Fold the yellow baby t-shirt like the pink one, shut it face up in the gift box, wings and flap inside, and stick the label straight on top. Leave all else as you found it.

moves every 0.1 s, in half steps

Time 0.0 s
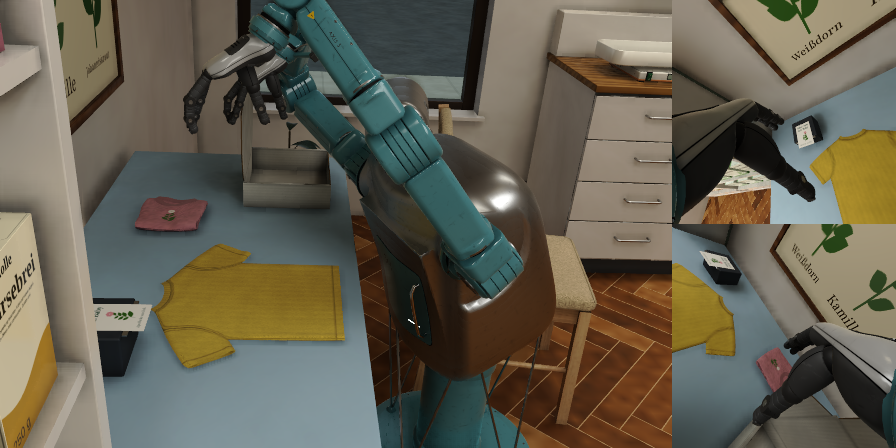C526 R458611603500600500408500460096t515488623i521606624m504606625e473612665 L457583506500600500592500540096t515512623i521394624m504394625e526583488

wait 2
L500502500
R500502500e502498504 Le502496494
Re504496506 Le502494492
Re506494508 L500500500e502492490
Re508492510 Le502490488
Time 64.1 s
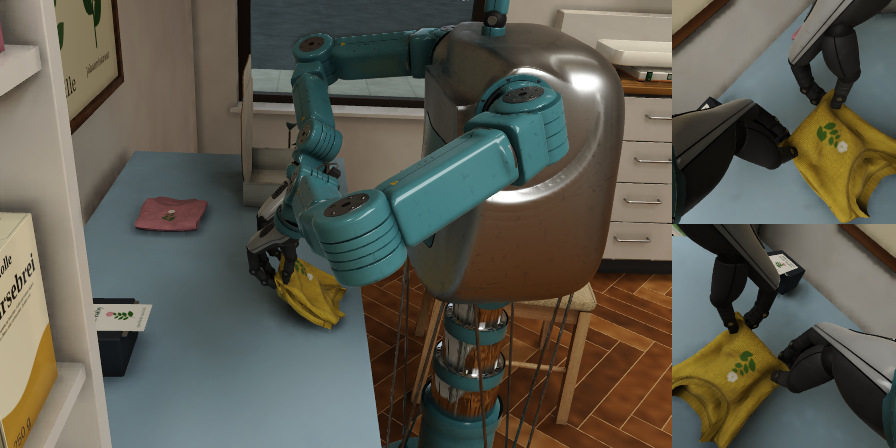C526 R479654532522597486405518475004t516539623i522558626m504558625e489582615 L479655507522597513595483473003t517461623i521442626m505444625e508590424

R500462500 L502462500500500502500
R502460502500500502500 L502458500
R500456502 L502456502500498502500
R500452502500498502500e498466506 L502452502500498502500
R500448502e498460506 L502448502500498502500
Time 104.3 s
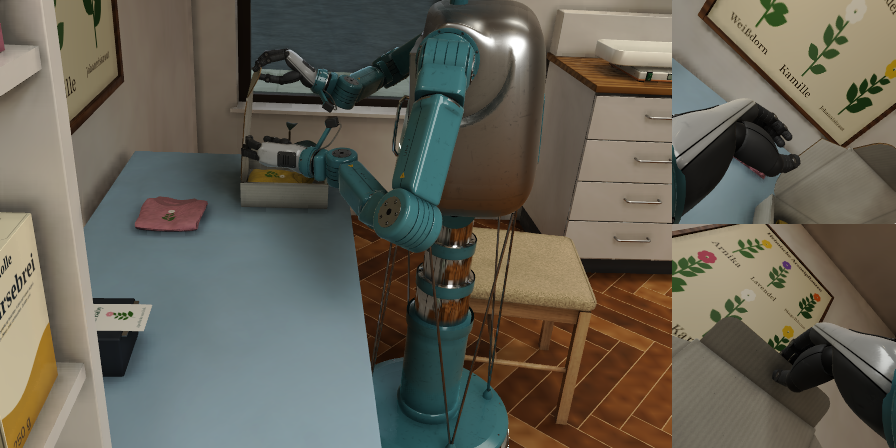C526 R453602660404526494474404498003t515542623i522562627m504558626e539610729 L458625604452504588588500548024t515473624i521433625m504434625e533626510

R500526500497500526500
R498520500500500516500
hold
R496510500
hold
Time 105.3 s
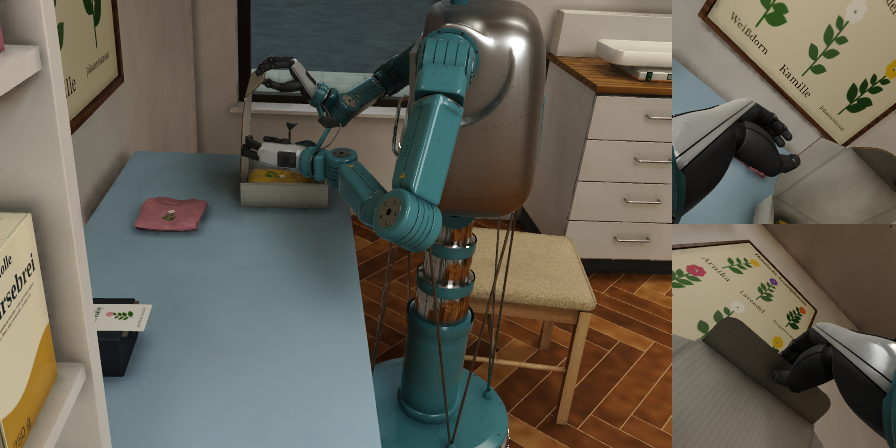C526 R454604660401510494490401499002t516541623i521559625m504558625e541615726 L458625604452504588588500548024t515473624i521433625m504434625e533626510

R502524502500500512500
R502524502500500512500
R500524500500500510500
R498522500500500506500i500497499m500498499
R498524500i500501500m500500501
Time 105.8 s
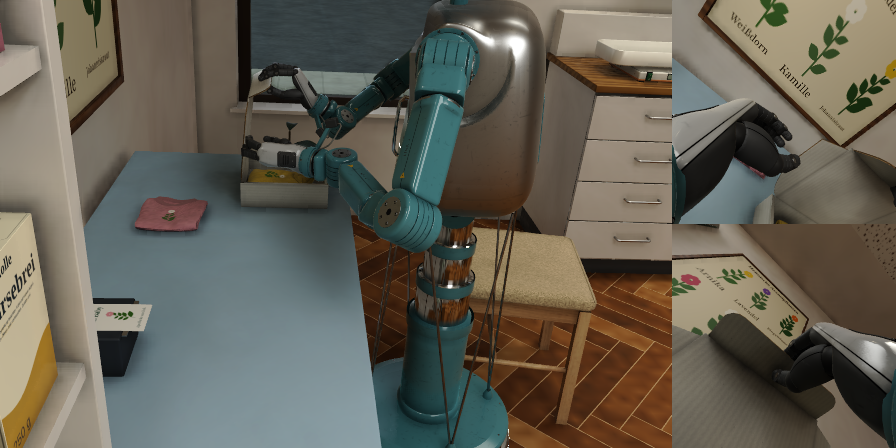C526 R455607660400500493500400500002t516541623i521558625m505558625e541617724 L458625604452504588588500548024t515473624i521433625m504434625e533626510

R500522502t500499500m500501500
R500522502500502494500t500498500i500501500m500501500
R498522502t500499500i500497499m500498498
R496522502500500492500t500498500i500497499m500497498e498498500
R496524502500500492500t500494501i500500499m500500498
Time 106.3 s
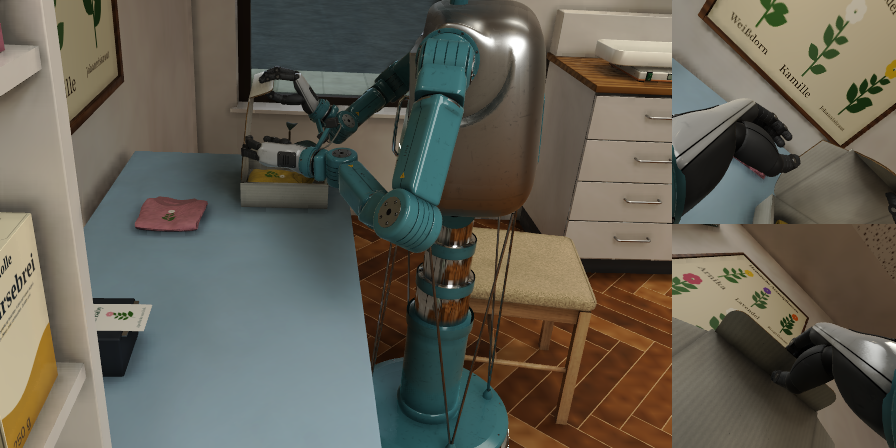C526 R456610660400501493499400500011t516540623i522565626m504565627e542618723 L458625604452504588588500548024t515473624i521433625m504434625e533626510

R496524502502500492500t499490501i499502498m500501497
R496524502502502492500i499498498m500498497
R498522502500502492500t499490501i499499498m500499497
R498522502500500492500t500492500
R496522502500500492500t500492500i499499498m500498497
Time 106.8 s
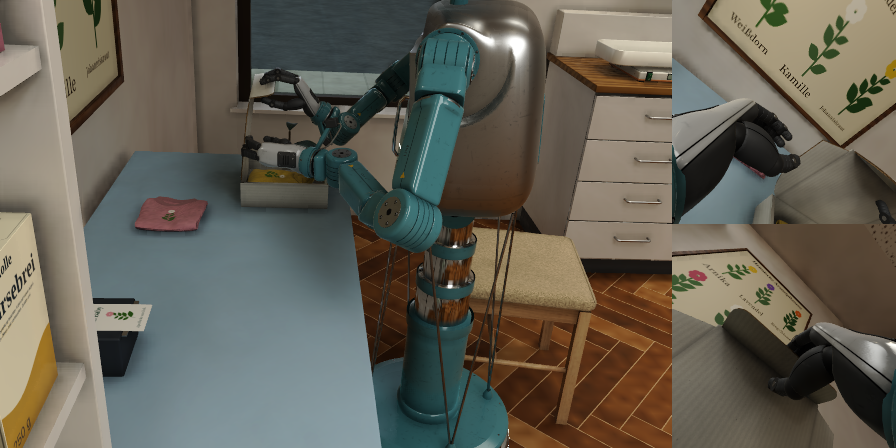C526 R456613660400505493495400500032t515527624i521574625m504574625e542618724 L458625604452504588588500548024t515473624i521433625m504434625e533626510

R496522502500500492500t500493500i499499499m500498498
R496522502500502492500t500494500
R496520502502502492500t500494501i500499500m500498499
R496520502502500490500i500498500
R498520502500500490500t500495500i500499500m500498499
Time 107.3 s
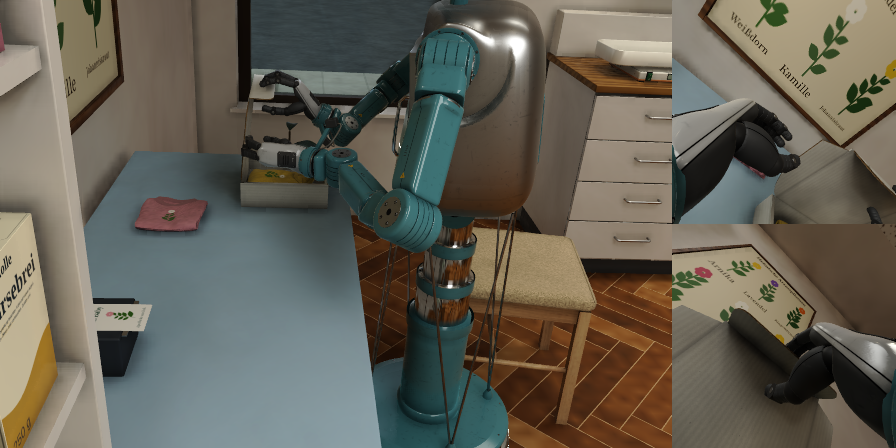C526 R456616660401510493490400499048t515518625i521580625m504580625e543618724 L458625604452504588588500548024t515473624i521433625m504434625e533626510

R498518502i500498500
R496516502500502494500
Rm500494499
Ri501495500m500493499
Ri501494500m500492499
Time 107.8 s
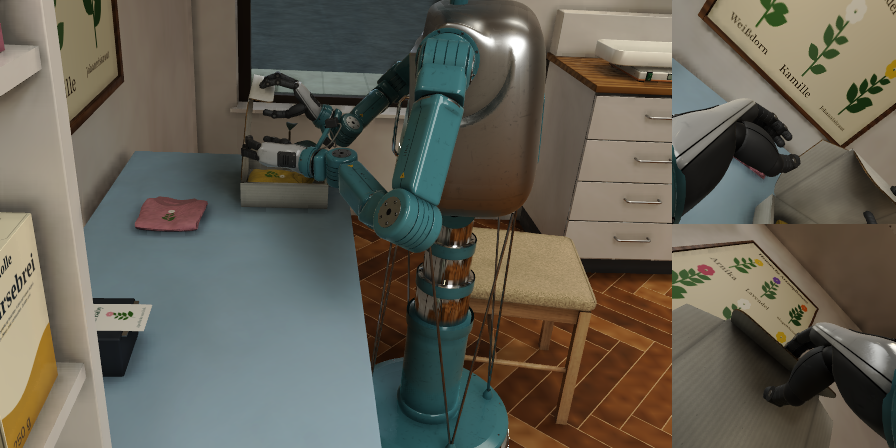C526 R457617660401512493488401499053t515515624i521583625m504583625e544618724 L458625604452504588588500548024t515473624i521433625m504434625e533626510

hold
Ri500493500m500491499
R496514502i500493500
R496516502i500493500m500491499
R496520502m500491499
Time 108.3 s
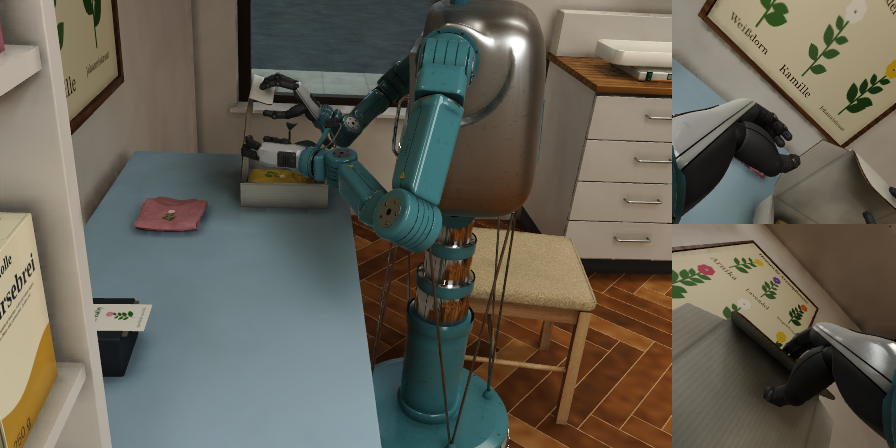C526 R457618660401512493488401499051t515515624i521581625m504581625e544619724 L458625604452504588588500548024t515473624i521433625m504434625e533626510

R496520502500500496500i500493500m500491499
R496522502m500490499
R496524502
R496526502
R496524502m501489498
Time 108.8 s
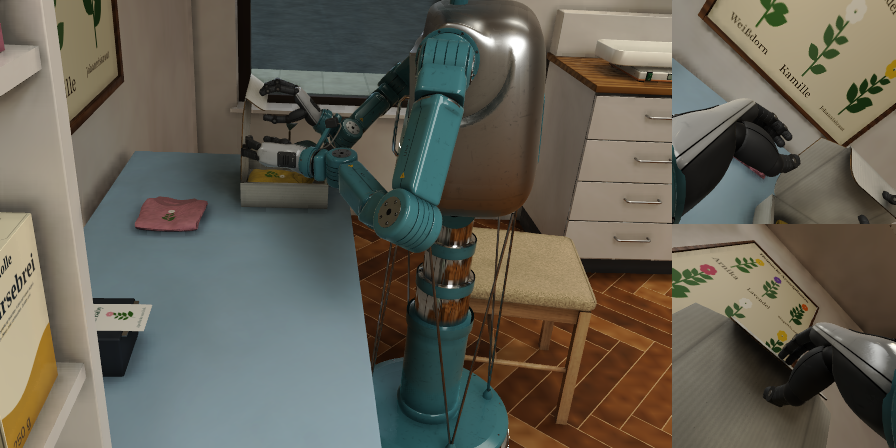C526 R457621660401513493487401499049t515515624i522578626m504579626e544620723 L458625604452504588588500548024t515473624i521433625m504434625e533626510

R496518502i499496499
R496516502
R496516502i499500500m500495499
R496514502i500502500
Ri500504500m499502500
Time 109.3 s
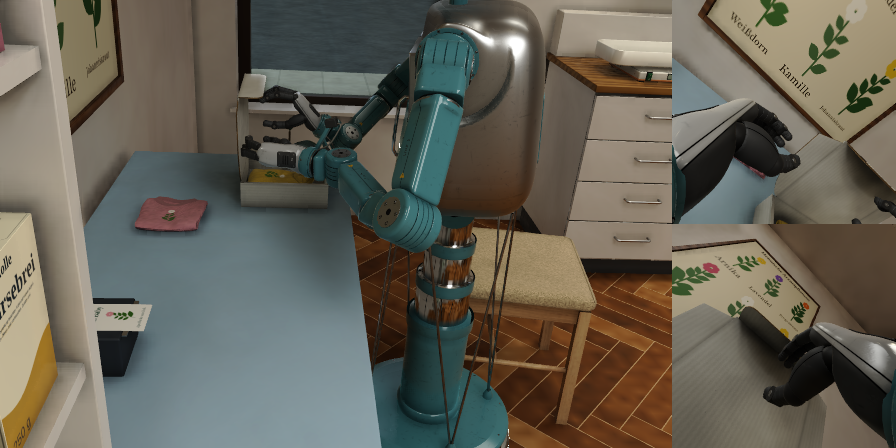C526 R456625660401514493486401499044t515514624i520575625m505572624e544621722 L458625604452504588588500548024t515473624i521433625m504434625e533626510

Rm499506501
Rm500507501
hold
hold
Rm500501500
hold
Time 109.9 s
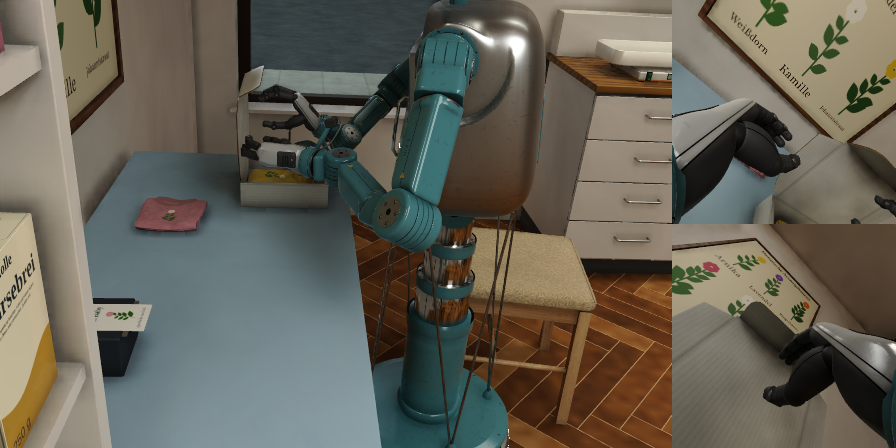C526 R456625660401514493486401499049t515515624i521579625m504579625e544621722 L458625604452504588588500548024t515473624i521433625m504434625e533625510

R502500504500500498500
R506500510498496492500 L500500500498500498500e506502502
R510498516496494488500t500501500i500499500m500499500 Le508504504
R512498520494492488500 L500498500496500498500e508504504
R511498522494492488500t500502500 L500498500496500498500e506504502
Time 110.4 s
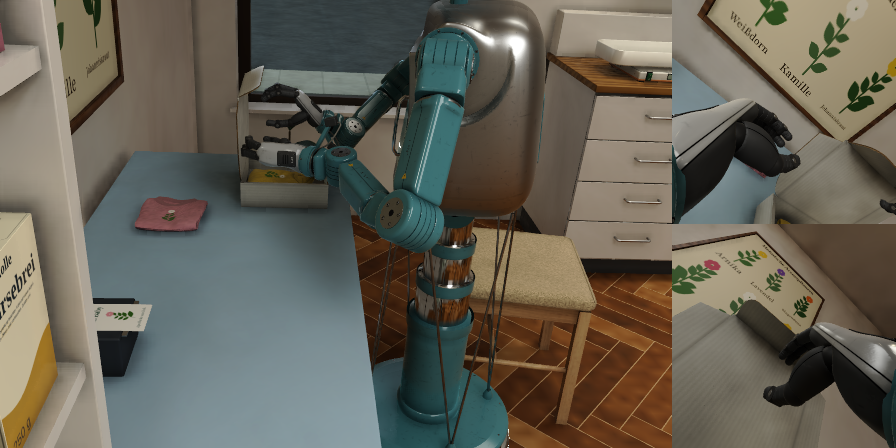C526 R458625663403521489479402501048t515515624i521578625m504578625e547618727 L458625604452506588588500548024t515473624i521433625m504434625e534626511

R509498522494492486500t501508499i500496500m500498499 L500498500496500498500e504504502
R511498524494492484500t500502500i500499500m500499500 L500500500494500498500e504504502
R511498526494490484500t501508499i500495500m500497500 L500500500494500496500e502502502
R511496528494490482500t500499500i501500500m500501500 L500500500494500496500e502502502
R509498530494490482500t500505500i500497500m500499500 L498498500494500496500e502502504
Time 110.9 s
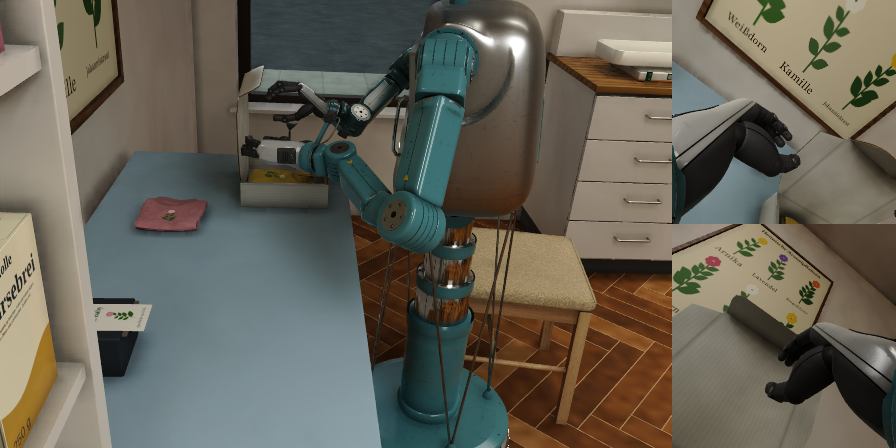C526 R461625669408534480465406504039t516521624i521574625m504576625e553610736 L458625604452511587588500548024t515473624i521433625m504434625e535627511

R509498532492490482500t499498501i500500501m500498501 L498498502494500498500
R507498534492490480500t500502500i500498500m500498500 L500498502494500498500
R505498534493488478500t500498500i500499500 L500498502494500496500
R501498536493488478500t500499500m500498500 L498498500494500496500
R499496538491490478500t500501500m500499500 L498498500494500496500
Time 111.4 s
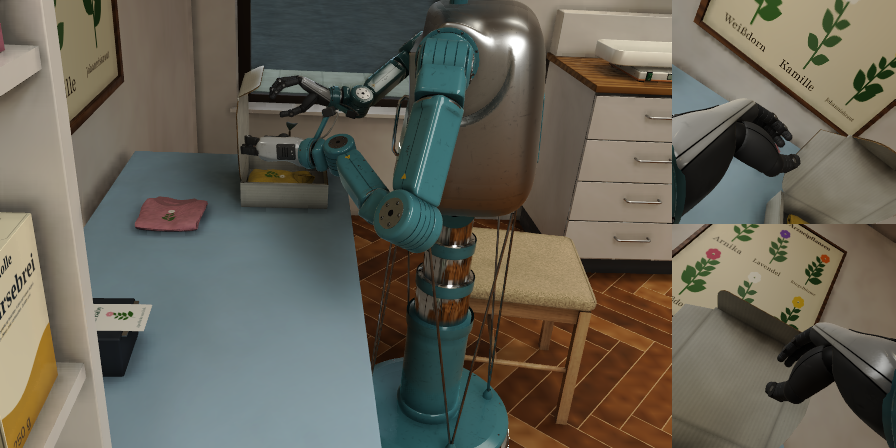C526 R463625678418548469448415505038t515521624i521573625m504575625e559599743 L458625605453518586588500548024t515473624i521433625m504434625e533626511

R497498540487492478500t500507499i500496499m500498499 L498500500492500496500
R495498542483494476500t500499500i501500500m500499500 L500500502492500496500
R493498544479496475500t500504500i500497500m500498500 L498500500492500496500
R491498548479496473500t500499501i500500501m500499501 L498498500492500496500
R491500550477496473500t500502500i500499500e516466512 L498498500492500496500
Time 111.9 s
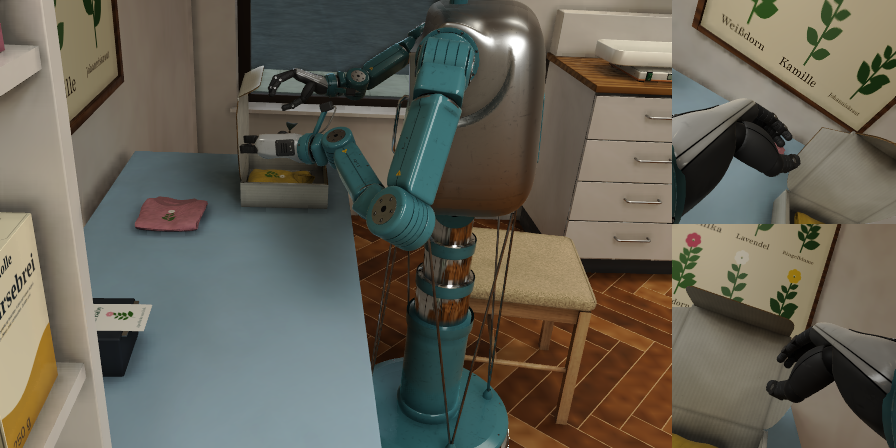C526 R463625689432558455430430515032t515524624i521571625m504572625e565590748 L457625605454525585588500548024t515473624i521433625m504434625e530625511

R491498550477496473500t500507498i500496499m500497499 L498498502494500496500
R489500550477498473500t500501500i500499500m500499500 L496500502492500496500
R487500550479498473500t500505499i500497499m500498499 L492500502492500496500
R487500548479496473500t500497501i500500501m500499500 L492502502492500496500
R487500548477496471500t500499500m499500500 L490502500492500496500
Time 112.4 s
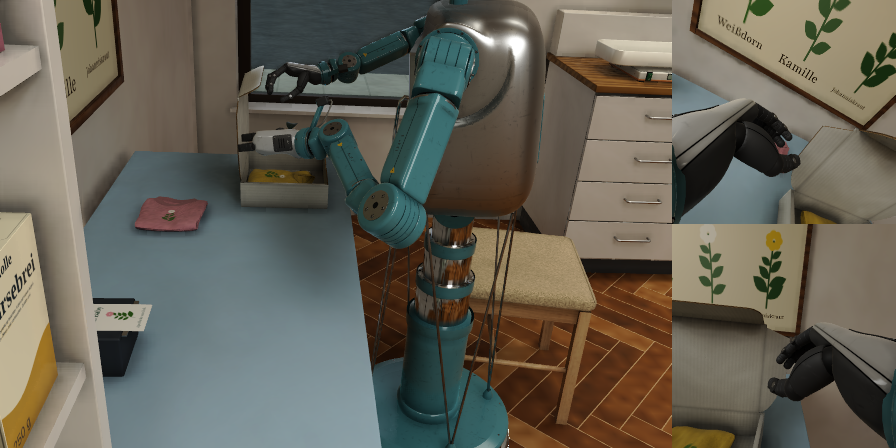C526 R460625701448562441415453524026t515528623i521568625m504570625e568585749 L456625605455533583588500548024t515473624i521433625m504434625e526624511

R487502544477498471500t500504500i500497500m500498500 L490502500492500496500
R483502538477498473500t500500501i500498500m500497501 L488502500492500496500
R477502533477500477500t500503500i500497499m500499500 L486502502492500494500
R467504529476502479500t500498500i500501500m500499500 L486502502492500494500
R451506527476504479500t500498500i500501500m500499500 L486500502492500496500
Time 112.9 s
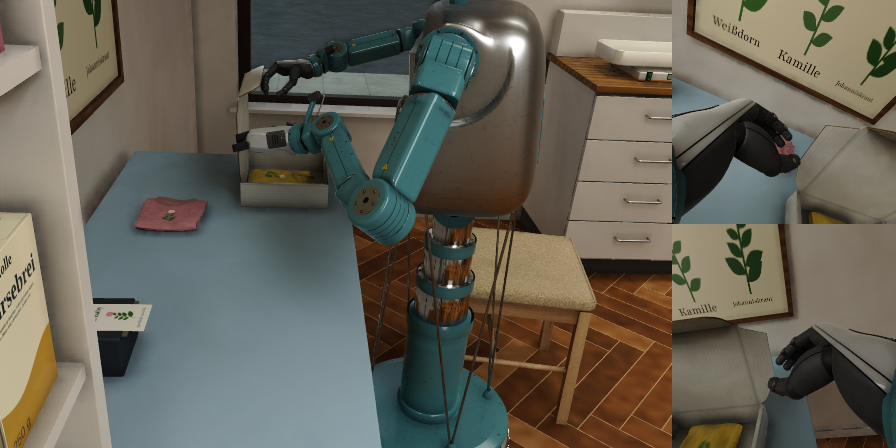C526 R455625710463557427407480531023t515529624i521566625m504568625e565588748 L453626605456541580588499548024t515473624i521433625m504434625e521623513

R443508523476504481500 L486500502492500496500
R442510519476504481500 L486500502492500496500
R452508509480504486500 L486500504494500498500
R462502499488504492500 L484500508496500498500e480496508
R474502487496502496500 L482500512
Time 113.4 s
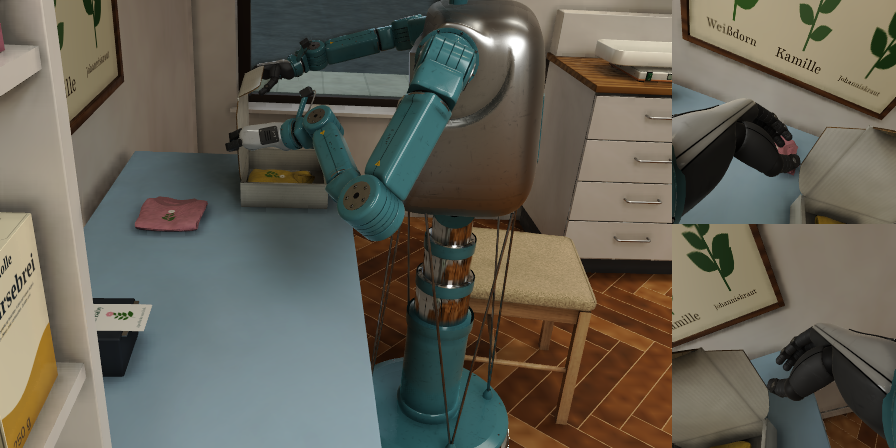C526 R443626713468547418407499536025t515527624i521567625m504567625e550587745 L449627606458547578588500548024t515473624i521433625m504434625e516622515

R482500482 L480500518
R489500478 L484500520
R497500478 L491498522
R498500480 L498500520
R502500480 L500500518
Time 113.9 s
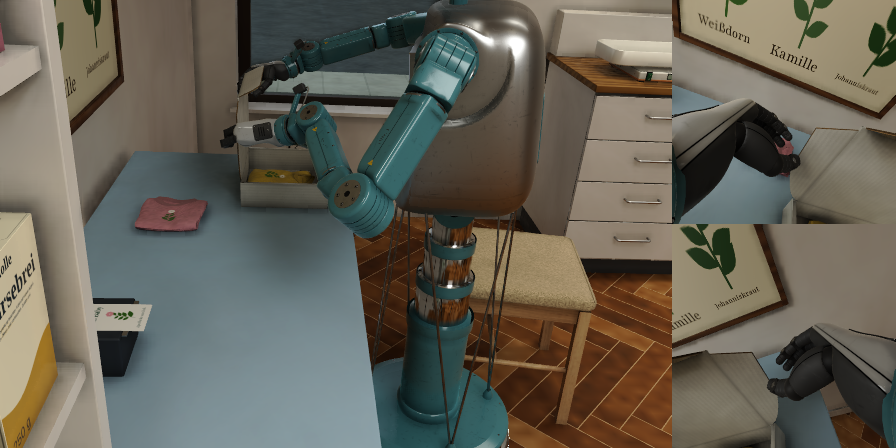C526 R440627708468547418407500536025t515527624i521567625m504567625e547585744 L446627611458547578588500548024t515473624i521433625m504434625e513624521

R500500482 L500500518
R500500482 L498500518
R500500482 L498500516
R502500484 L500500516
R502500484 L500500516
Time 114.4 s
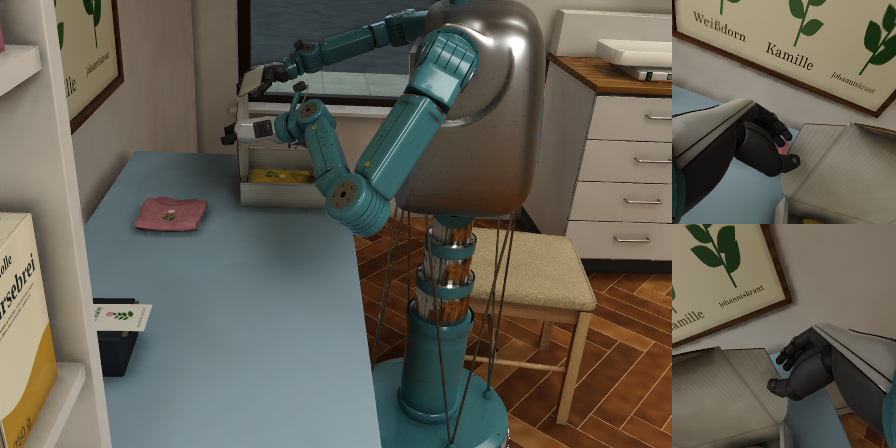C526 R440626703468547418407500536025t515527624i521567625m504567625e546584744 L446627616458547578588500548024t515473624i521433625m504434625e512626525

R500500486 L500500514
R500500486 L500500512
R500500486 L500500512
R500500490 L500500510e492498508
Re496490500
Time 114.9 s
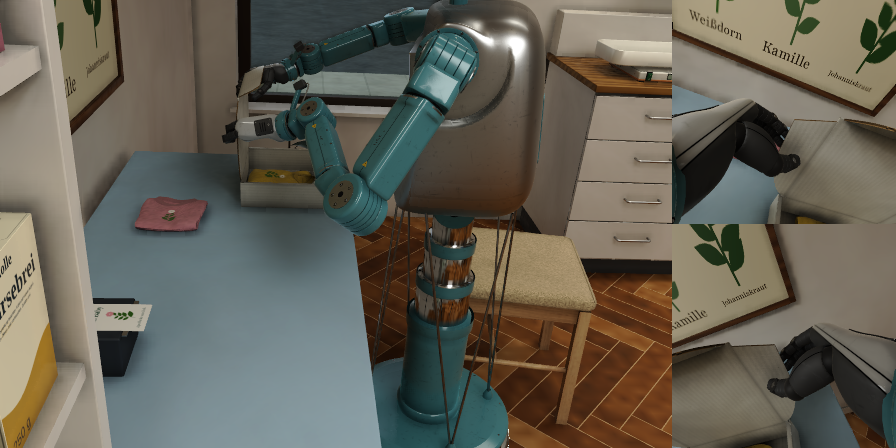C526 R440626700468547418407500536025t515527624i521567625m504567625e545583744 L446627619458547578588500548024t515473624i521433625m504434625e511627529

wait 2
L500500500
Rt500502500i500498500m500497500 Lt500498500i500502500m500502500
Ri500499500m500499500 Lt501496500m500501500
Rt501508498i500496499m500497499 Lt500498500m500502500
Rt500501500i500501500m500499500 Lt500495499i500503499
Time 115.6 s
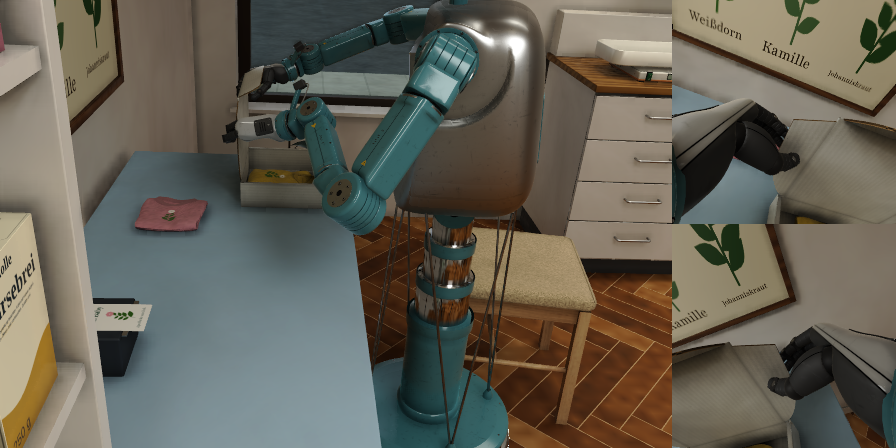C526 R440627700468547418407500536021t515529624i521565625m504565625e545582744 L446627619458547578588500548020t515470624i521435625m504435625e510627528

Rt500506498i500496499m500497499 Lt501490497i499507498m500504499
Rt499498501i500501501m500500501 Lt500501500i500500501m500501500
Rt500501500i500499500m500499500 Lt500502501i500499501m500502500
Rt500505499i500497499m500498499 Lm501500500
Rt500501501i500497500m500497500 Lt500495499i500504498m500502499
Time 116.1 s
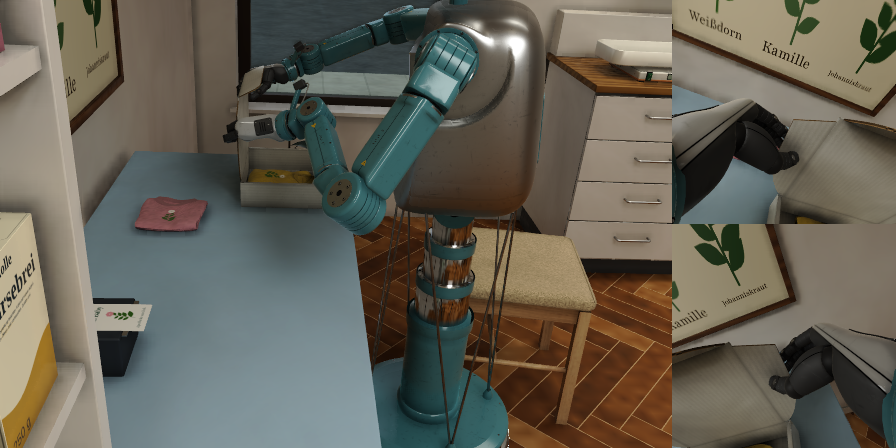C526 R440627700468547418407500536016t515532623i521563625m504563625e545582744 L446627619458547578588500548016t515469624i521437625m504438625e510627528

Rt500502500i500498500m500499500 Lt500500501i500501500m501500500
Rt500497501i500502501m500500501 Lt500494499i500505499m500502500
Rt500501500i500501500 Lt501489497i500507498m500504499
Rt500506498i500497499m500498499 Lt500498500i500502500m500504500
Rt500503501i500497501m500496500 Lt500500501m499500500
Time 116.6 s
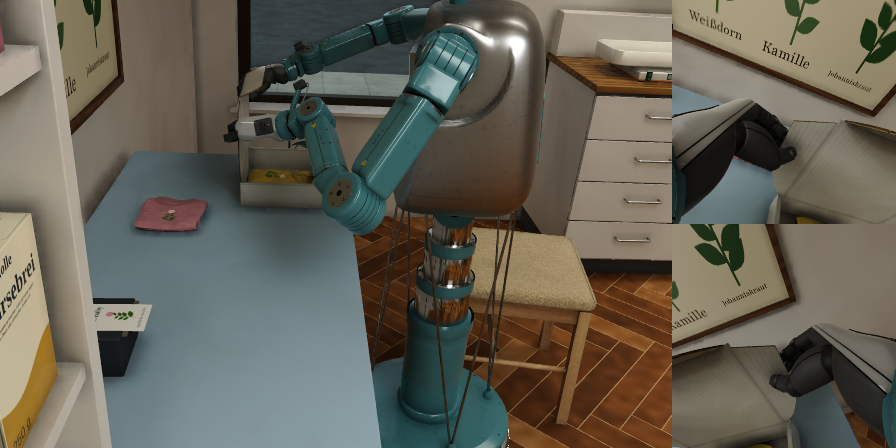C526 R440627700468547418407500536012t515535624i521562625m504562625e545582744 L446627619458547578588500548003t516460623i521444624m504441624e510627528

Rt500501501i500497501 Lt500497499i500501500m500501500
Ri500498501 Lt501487495i499508497m500504498
Rt500504499i500497499m500498500 Lt501488496
Rt501510497i500493498m500496499 Lt501488495i500507497m500505498
Rt500502500i500497500m500498500 Lt502489496i500507498
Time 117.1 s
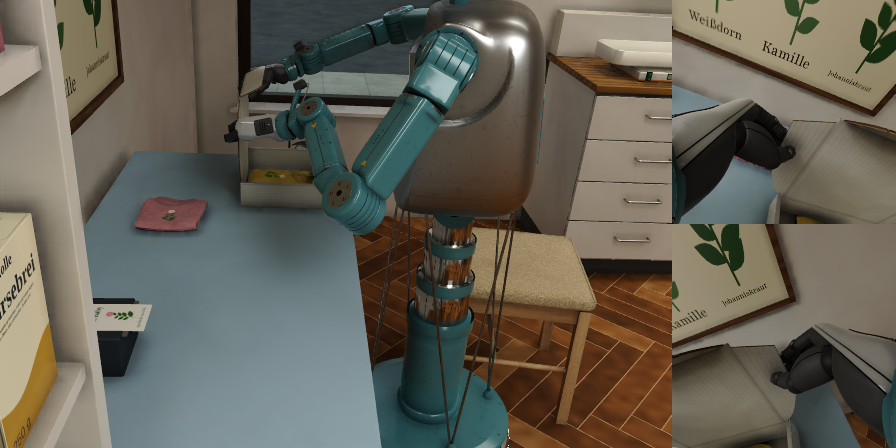C526 R440627700468547418407500536004t515538624i521557625m504557625e545582744 L446627619458547578588500548000t515458622i521445623m504441624e510627528

Rt500503499i500498499m500498499
Rt501509497i499495498m500495498
Rt502514494i499492496m500494497 Lm500505498
Lt502488496
Rt502513495i500492497m500494497
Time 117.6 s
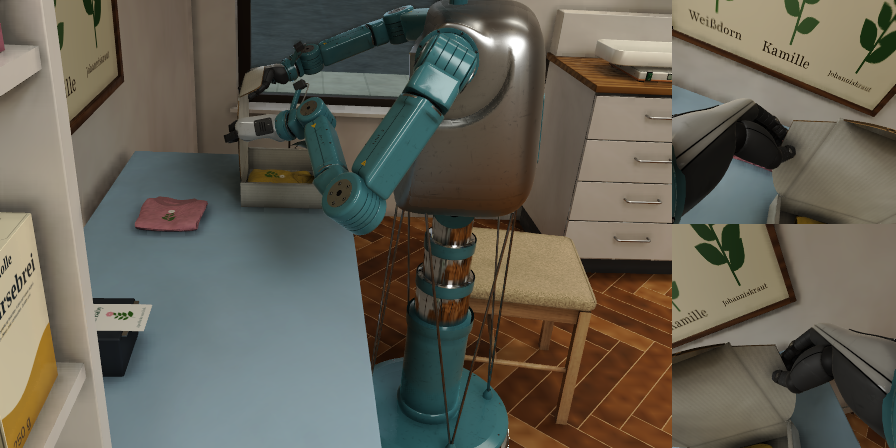C526 R440627700468547418407500536000t515541623i521554624m504557625e545582744 L446627619458547578588500548000t515458623i521445624m504442624e510627528

R500500500500502500500t502513495 L500500500500498500500
R504498500500512500500m501494497 L504500502500488500500i499508497m501506498
R508498498500522500500t502514495 L506500504500478500500
R510500496500528500500 L510500506500472500500
R510500496500530500500e514494506 L510500506500470500500
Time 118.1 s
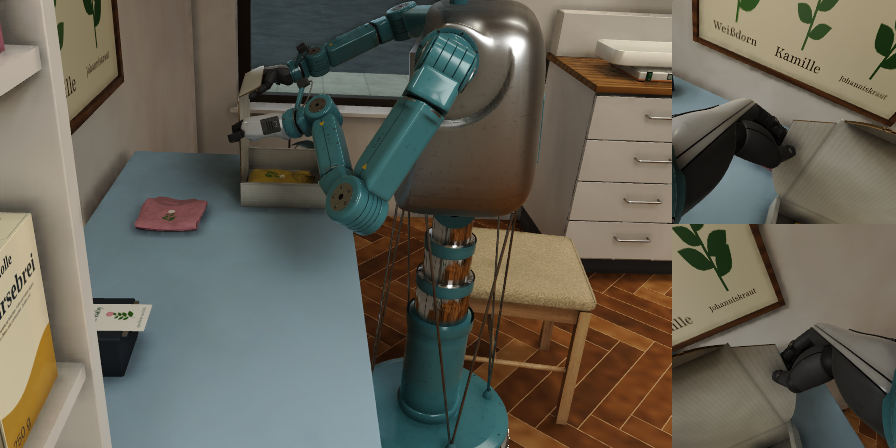C526 R441626700455547424414499550000t515541623i521554624m505557625e547580745 L446626619446547570579500561000t515458623i520445624m504441625e512631535

R510500494500532500500e514504504 L510500506500468500500
R512502494500532498500t502512496i499493497m500492497e512514502 L510500508500468500500
R512500494500532500500e510520500 L512500508500466498500
R510500492500532500500e502524496 L512500510500466498500
R510500492500532500500t503510497e498526494 L512500510500468500500m500509496
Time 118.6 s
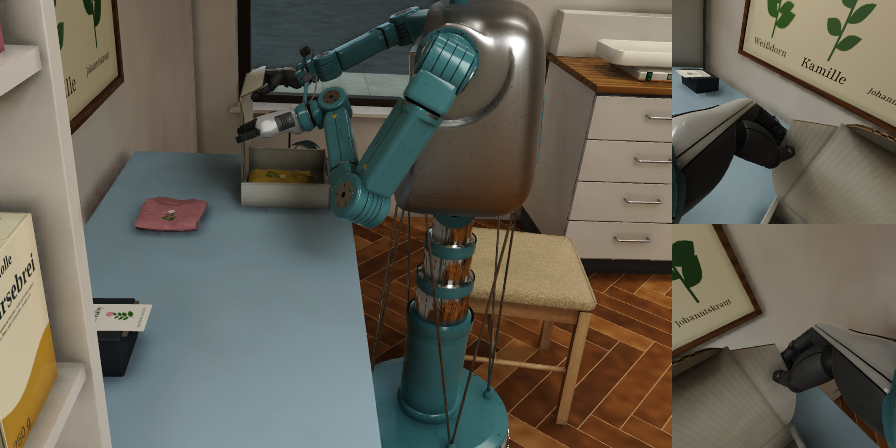C526 R443626699435548440432500573000t514541623i521554624m504559626e550583746 L449626620428547551558499582000t514458623i520445624m504440626e514636552

R512500490498530500500t503509497i499494498e496530492 L510502510500470500500
R512500490498530500500t503508497m500491495e494534490 L510500510500470500500
R510500488500528500500t503507498i500495498m500492496e488536486 L510500512500472500500
R508500488500524500500t503506498i500495498m500493496e488532486 L508500512500474500500
R508500490500520502500m500491496e488528486 L508500510500478500500e511498548
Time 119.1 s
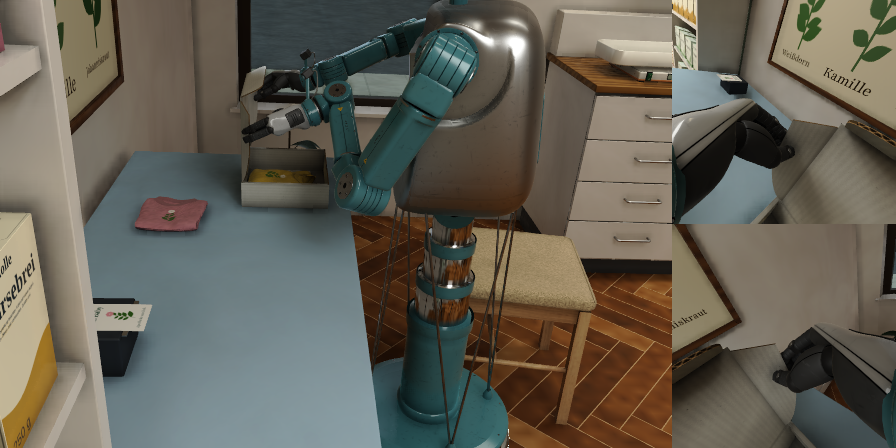C526 R446626699423548458452500588001t514541623i521555625m504559626e548591743 L451626622418547532536499593000t514458623i520445624m504440626e516636567

R510500490500516502500e490524488 L510500510500484500500
R510500488500512500500t504507498i499494498e494520490 L510500510500488500500
R508500488500508500500e496518490 L508500510500492500500
R506500490498504500500t504508497m501490495e498516492 L508500510500494500500e494494514
R504500492498502500500i500493497 Le490496508
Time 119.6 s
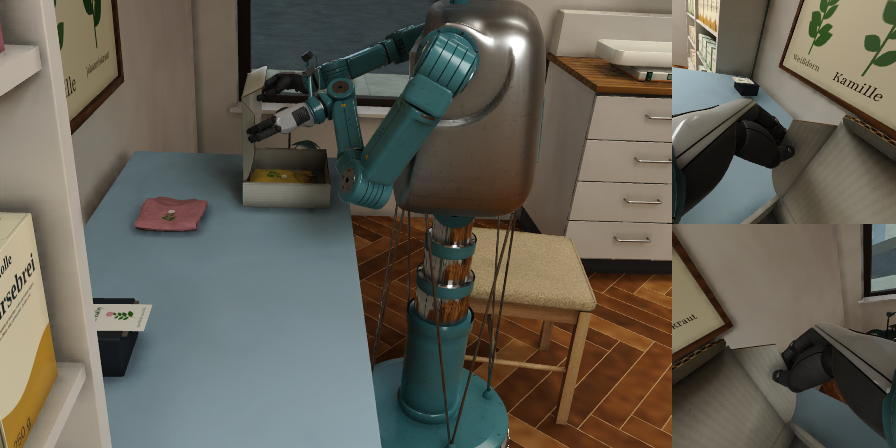C526 R448626697419548465460500592000t514541623i520555625m504559626e547595741 L453626623415547525528500596000t514457622i520444624m504440626e517636573

Rt503507498i500494498
hold
Rt503509497i500493497 Lt504490496i500510496m500510495
hold
Rt503508497
Rt503507498i499494498
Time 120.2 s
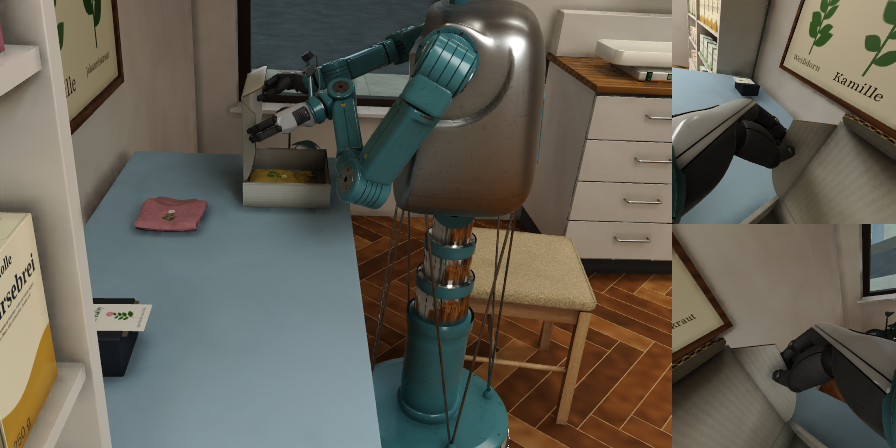C526 R449626697419548465460500592000t515541623i522554624m504558626e547596741 L453626623415547524527500596000t515457623i521445624m503441625e516636573

hold
R500500494 L500500504t504487495i499510496
R500500492500498502500 L502500506500502500500i499511495m501510495
R502500492e506512498 L504500508t505486494
R504500492498496500500t503506498i500494498e510514496 L504500508500504498500
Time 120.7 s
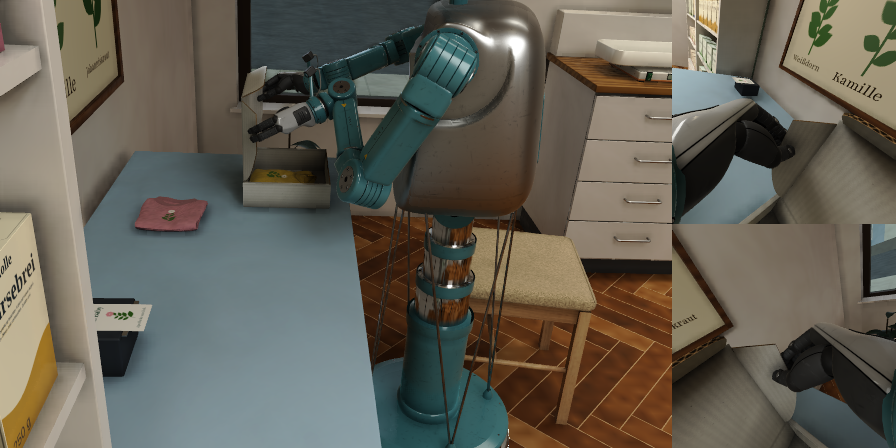C526 R449626697419547465460499592000t515541623i521555625m504558626e548597741 L454626623415547525528500596000t515457622i520445624m504441625e517636573

R506500490498496500500t503505498i500495498e508510498 L504500510
R506500488500496500500m500492496 L506500510502504500500t504485494i500512495m501510496
R504500488500496500500 L506502512502504500500
R504500488498494502500 L504500512500506500500e492498498
R504502488t502508498i499494498 L504500512e488496498
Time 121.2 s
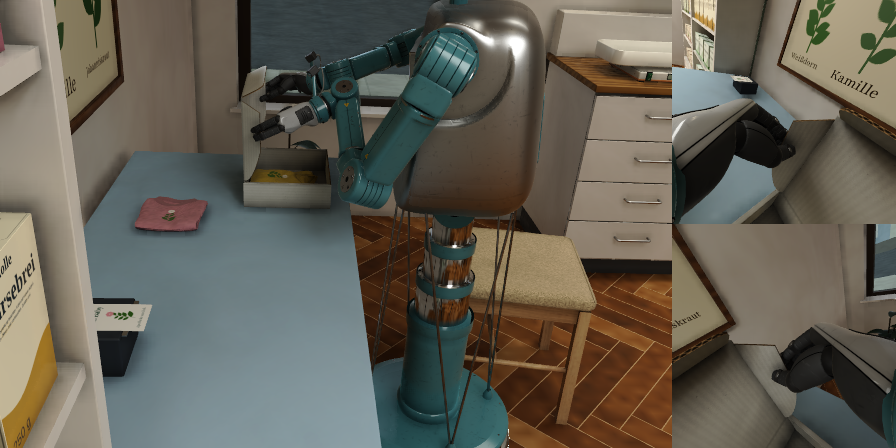C526 R451626695420547462457500590000t516541623i521554624m504556624e550598741 L455626625416547527531499595000t516457623i520445624m505443624e517636574

R504500488500496500500t502509497i499493497 L504500512500504500500e492496500
R504500486500496500500 L502500512500504500500t503486494m500507497
R502500486500494500500t502508497 L502500512500506500500
R502502488t502507497m501495498 L502500512t502487495i500511496m500505498
R502502490498496500500 L502500510t502488495i500510496
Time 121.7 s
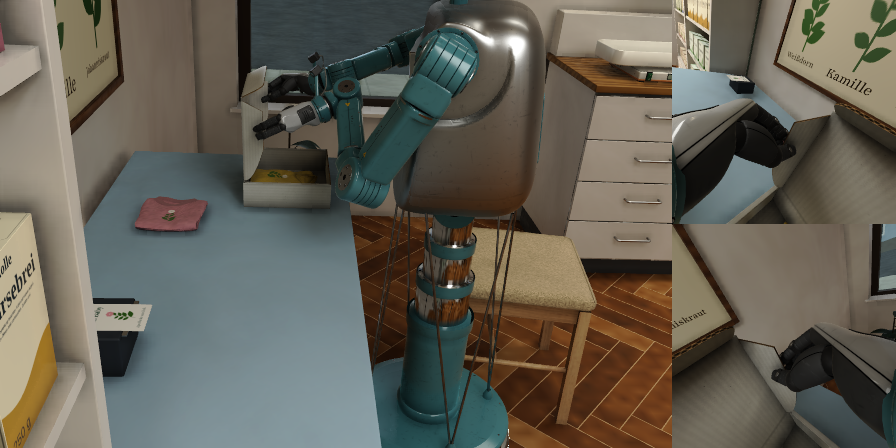C526 R452626693421548461455499589000t516541623i521555624m504555624e550598741 L456626627417547529533500594000t517458623i521445624m504444624e516635574

Rt501507497
R498500492 L500500506t501489495m500504498
R498500494t501510496i500492497 L500502506500504500500t501489496i499509497
Rt501511496 Lt501490496m500503499
Rt501512496i499491497 L498500504t501489496
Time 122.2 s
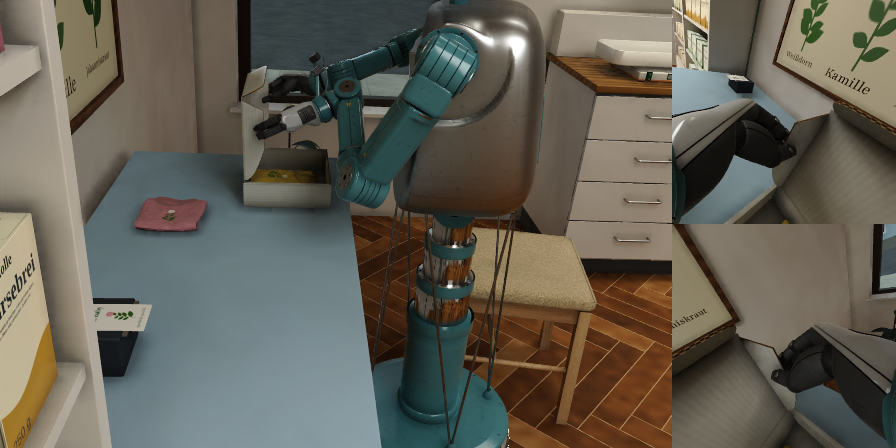C526 R452627693422548460454500589000t516541623i521554624m504554624e550598741 L457626628417547530534500594000t517458623i521445625m504445624e516635574

L498500504i499509496
Rt500511496 Lt500490496
R498500494500496502500t500510496 Lt500491497i499508497m500502499
R498500494500494502500t500507498i500495498m500498499 L500500506500506500500t500493498i500506498
R500502492500492500500t500502499i500498499m500499499 L500500508500508500500t500498499i500502499m500501499
R502502490500490500500t500499500i500501500m500501500 L502500510502510500500t500501500i501500500m500499500e512506496
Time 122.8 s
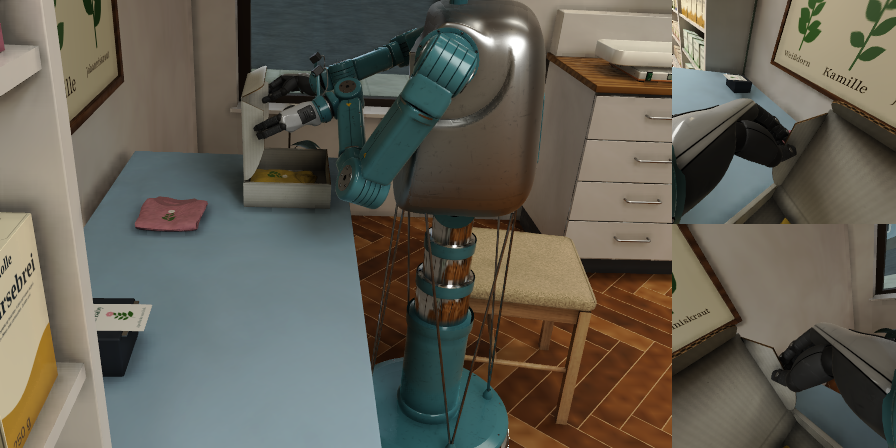C526 R453626693422547458452500588000t516541623i520555625m504555624e551597742 L457626628418547532536500593000t516458623i521444625m504445624e516635573

R502500488500488500500i500501500m500501500 L502500510502510500500t500501500i500499500e518510498
R502500490500488500500i500499500 L502500510500510500500i500501500e516508496
R502502490498488500500t500499500i500499500 L502502508500512500500t500501500i500501500m500499500e508506492
R502502490498488500500t500497500i500500499m500502500 L502500508500514500500t500503500i500500499m500498500
R502502490500486500500t500492500i500505499m500508500 L502502508500514500500t500508500i500495499m500493500
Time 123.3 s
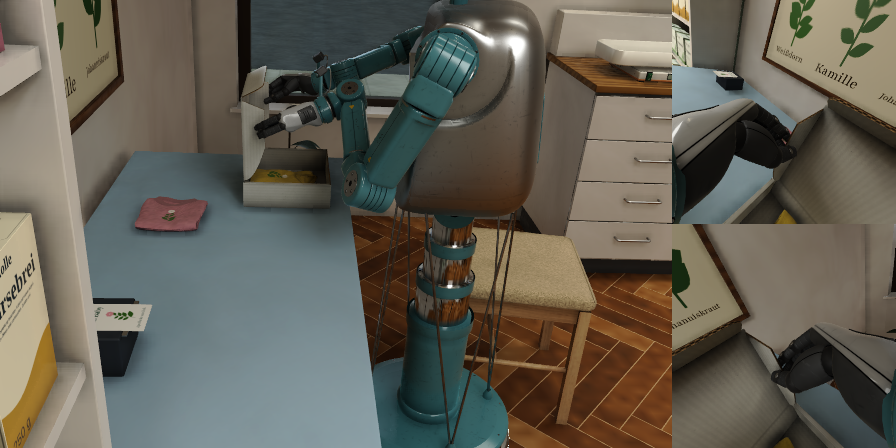C526 R454626691427547451445500583004t516539623i520559626m504557624e553596743 L458626630421547540544499590004t516460623i521440626m504442624e519637571

R502500492500484500500t500495500i500501499m500505500 L500502508500516500500t500505500i500499499m500497500
R502502492500482500500t500491501i500506500m500509501 L502502508500516500500t499509501i500494500m500493501
R502502492500482500500t499495501m500504501 L502500506500518500500m500497501
R502502494498480500500t499492501i501506499m500506501 L502500506500520500500t499509501i499493500m500493501
R502500496498478500500t500496500i501502499m500502500 L502502504500522500500t500504500i499497499m500497500
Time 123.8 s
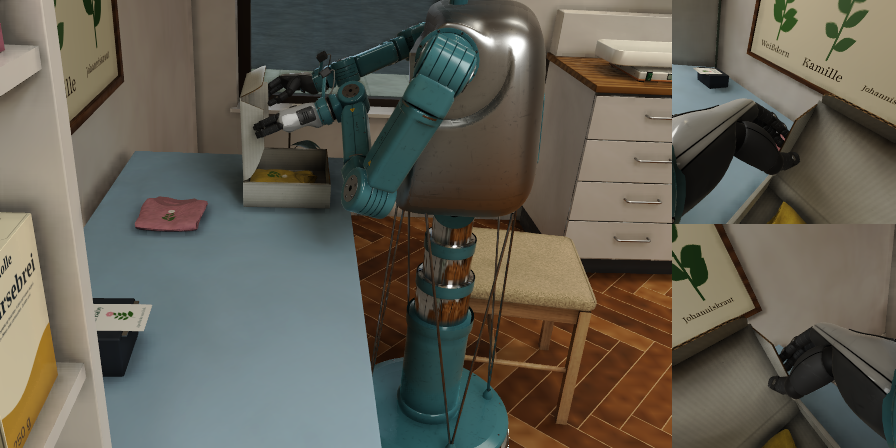C526 R455626689434547441433500575024t515529624i521570625m504567625e557593745 L459626632427547550556499583024t515471624i521430625m504433625e519638566

R502500496500478500500t500494500i501504499m500504500 L502502504500522500500t500506500i500495499m500493500
R502500498500478500500i500501500 L502502502500522500500i500498500m500496500
R500500498500476500500t500494500i500503500m500505500 L502502502500524500500t500506500i500496500m501493500
R500500500500476500500m500504500 L500502498500524500500i500498500m500496500e487494454
R498502502500474500500m500502500 L498502498500526500500m500499500
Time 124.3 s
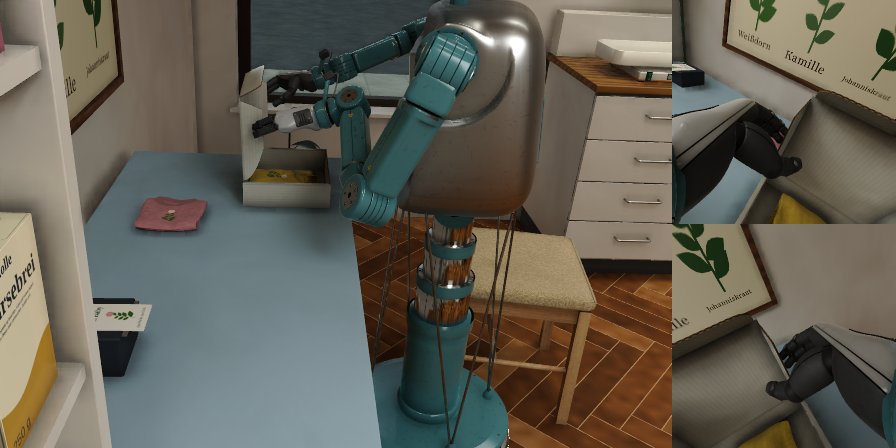C526 R456626689447547430420500560039t515522624i521578625m504573625e559589747 L460626632438547563571499570040t515478624i521422625m504425625e518638556

R498502502500474500500i500498500 L498500496500526500500i500502500m500502500
R498500500i500496500m500499500 L498500498500518500500i501504500
Ri500495500
Ri500493500 Li501505501
Ri500493500 Li500506501
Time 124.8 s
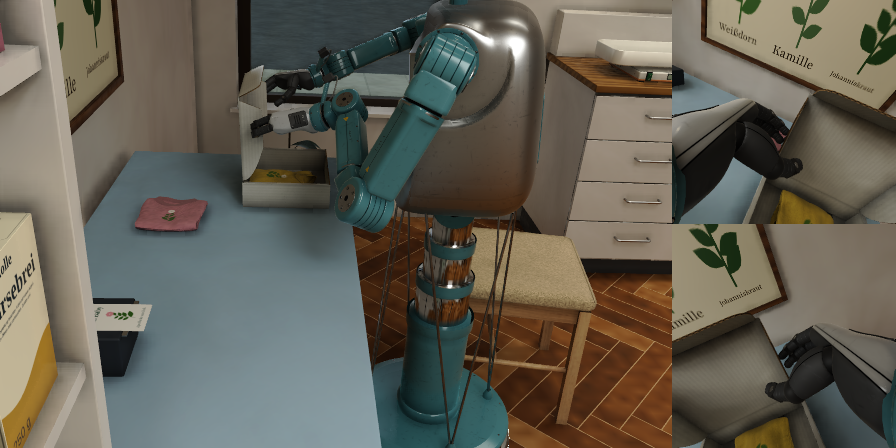C526 R456626690455548425414500551040t515521624i521578625m504573625e559586748 L460626631446547570579500562040t515479624i521422625m504426625e516637549

Ri500493500
Ri500493500 Li500506500
Ri500493500 Li501506499
hold
Ri500494499
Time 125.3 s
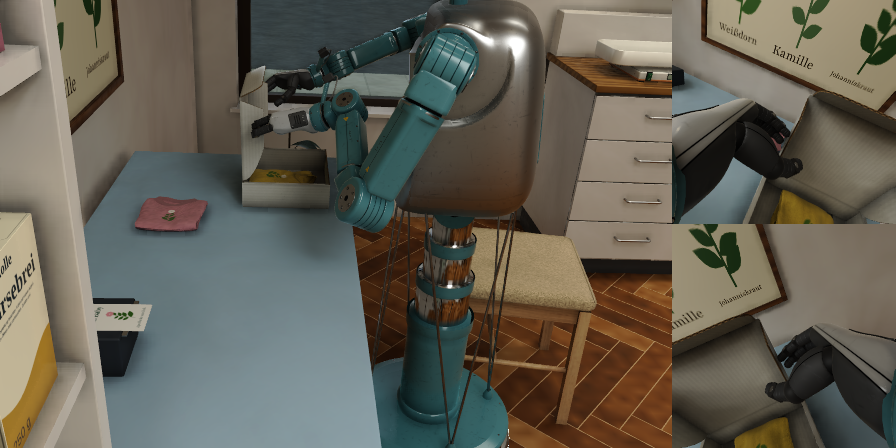C526 R456626690455548425414500552038t515521624i521574626m504573625e559586748 L460626631446547570579500562038t515479624i521426626m504426625e516637549

hold
hold
R500502496498496502500
R500502496500490500500i501496499 L500500504500508500500
R498502498500484500500 L500500502500514500500
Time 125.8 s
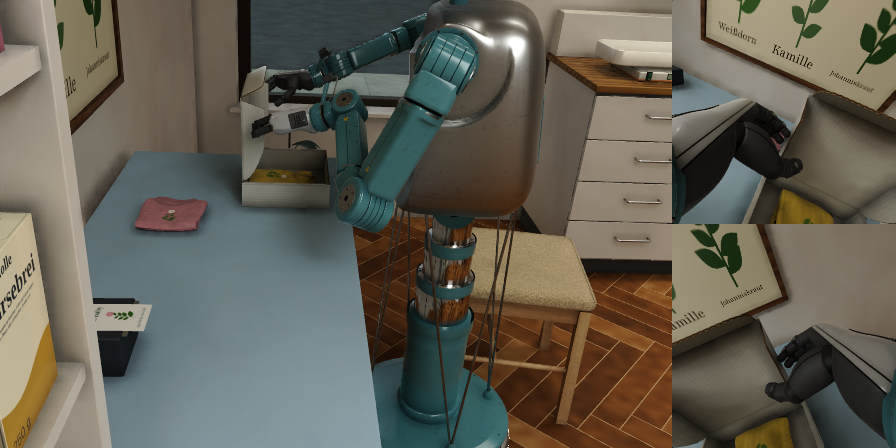C526 R456627690456547423413500549037t515520624i521572625m504573625e559586748 L460627631447547570580499560038t515479624i521426625m504426625e516637549

R498502500500482500500 L498500498500518500500
R500500500500482500500i500497500 L500502498500520500500i500503500
R502500500500480500500i500498500 L502502498500520500500
R502500500500480500500 L502502498500520500500
R502502500500480500500 L502502498500520500500e489480458
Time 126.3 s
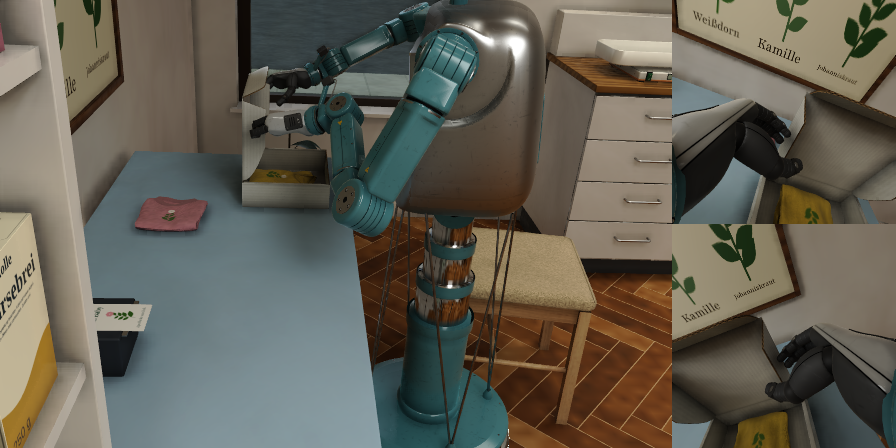C526 R457627691469547418407500536037t515520624i521572625m504573625e556579748 L461627630458547578588500548038t515479624i521427626m504427625e515634540

R502502502500478502500 L504502498502522500500
R506504502500478500500i500498500 L506504498502522500500i500502499
R508504502500478500500i500499500 L508504498500522500500
R508504502500478500500 L510504498500522500500i500501500
R510506502500478500500 L510504498500520500500
